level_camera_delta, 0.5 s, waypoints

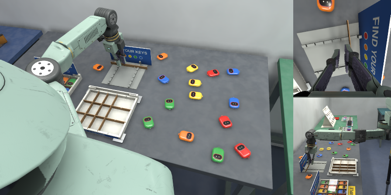R -189 678 828, 4 99 9, 46 -10 88, 12. Base. Camera 736, -7 75 65, 100 9 0

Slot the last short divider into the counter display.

R504509530502482499500 B500500500
